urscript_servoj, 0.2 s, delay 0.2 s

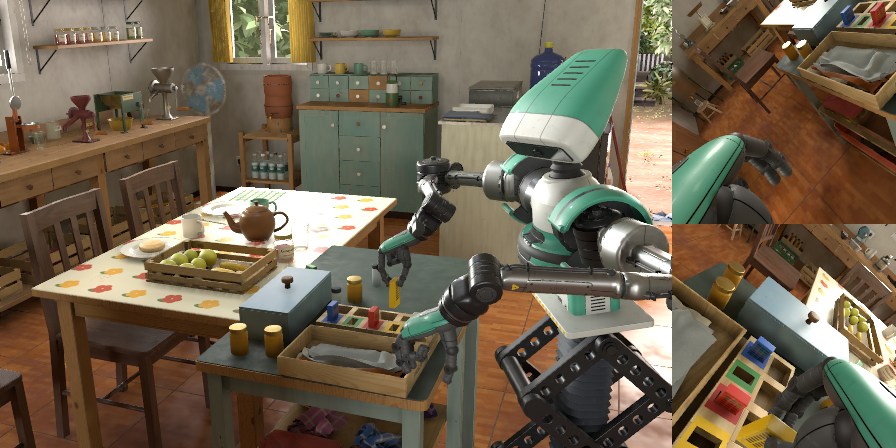R joints 92 47 -88 135 51 -105 108, 412 -119 954, 1 0 -100, 90 -43 1, 11, tips 15 31 124, 24 58 125, 6 57 125, -10 43 56, -22 42 51. L joints 79 103 -69 110 116 -61 -36, 412 417 1003, 0 -1 -100, -78 63 0, 57, tips 15 -11 124, 24 -83 125, 6 -83 125, -10 -40 66, -22 -39 59. Torso joints 243. Base. Camera 590 1484 1594, -2 -96 -29, -100 3 -2
servoj([1.6127, 0.8180, -1.5400, 2.3487, 0.8906, -1.8255, 1.8818]) # right
rq_move(225) # right
set_thumb([0.015, 0.031, 0.124]) # right
set_index([0.024, 0.058, 0.125]) # right
set_middle([0.006, 0.057, 0.125]) # right
set_ring([-0.010, 0.043, 0.056]) # right
set_little([-0.022, 0.042, 0.051]) # right
servoj([1.3836, 1.7979, -1.2027, 1.9240, 2.0242, -1.0621, -0.6223]) # left
rq_move(104) # left
set_thumb([0.015, -0.011, 0.124]) # left
set_index([0.024, -0.083, 0.125]) # left
set_middle([0.006, -0.083, 0.125]) # left
set_ring([-0.010, -0.040, 0.066]) # left
set_little([-0.022, -0.039, 0.059]) # left
set_torso([0.243])
set_base([0.000, 0.000, 0.0000])

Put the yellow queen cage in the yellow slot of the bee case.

servoj([1.5968, 0.6906, -1.5754, 2.2852, 0.8594, -1.8345, 1.9389]) # right
rq_move(255) # right
set_thumb([0.015, 0.043, 0.121]) # right
set_index([0.023, 0.052, 0.123]) # right
set_middle([0.006, 0.049, 0.122]) # right
set_ring([-0.011, 0.043, 0.056]) # right
servoj([1.3854, 1.7989, -1.2003, 1.9249, 2.0252, -1.0645, -0.6211]) # left
rq_move(103) # left
set_thumb([0.015, -0.012, 0.124]) # left
set_little([-0.021, -0.039, 0.058]) # left
set_base([0.000, 0.000, 0.0006])
